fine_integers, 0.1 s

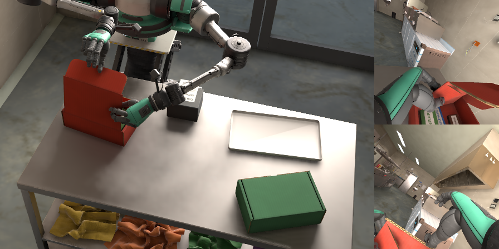R 570 32 313, 79 4 -62, 62 1 79, 79, tips 15 -5 121, 24 89 125, 6 89 125, -9 40 66, -21 40 60. L 610 100 161, -14 -89 -43, -99 15 1, 9, tips 15 -23 125, 23 -46 124, 6 -48 125, -10 -43 56, -22 -41 51. Base. Camera 1796 602 1474, -67 -14 -73, -25 97 5
57029,3162,31293,16604,17167,8503,7944,1503,-517,12104,2370,8919,12539,638,8935,12486,-945,4017,6631,-2090,3956,5960,61006,9978,16088,13986,-16117,8725,916,1538,-2277,12462,2327,-4593,12426,649,-4792,12474,-973,-4319,5567,-2189,-4144,5126,0,0,0

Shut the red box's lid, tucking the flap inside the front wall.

57144,3225,30860,16560,17137,8511,8112,1503,-717,12104,2366,8940,12537,634,8918,12489,-946,4015,6634,-2064,3957,5965,60682,10473,15948,13984,-16113,8725,1748,1538,-1877,12362,2427,-5493,12426,649,-5792,12474,-973,-4219,5767,-2119,-4063,5202,-5,-5,-3
